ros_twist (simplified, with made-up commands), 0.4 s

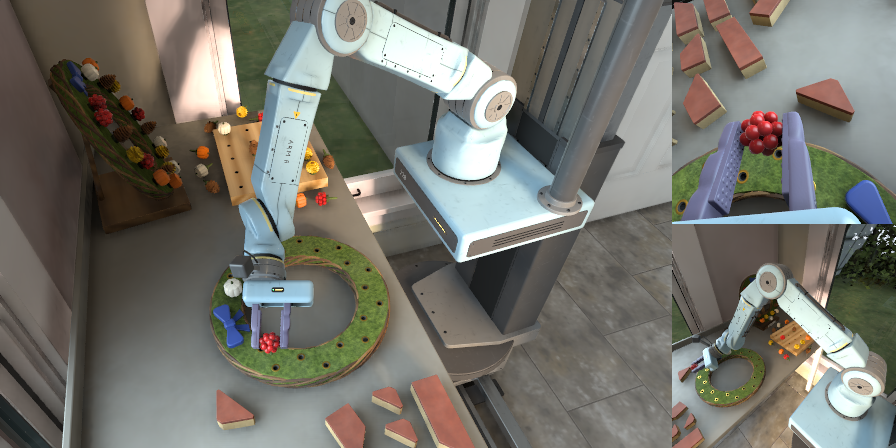R 610 338 96, 30 87 -39, 95 -32 2, 29. Base. Camera 644 758 724, -25 -68 -69, -94 34 0

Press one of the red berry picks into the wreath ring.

twist: {linear: {x: 0.001, y: 0.006, z: -0.023}, angular: {x: 0.03, y: 0.00, z: -0.01}}
gripper: {position: 0.000}
cmd_vel: {linear: {x: 0.000, y: 0.000}, angular: {z: 0.000}}
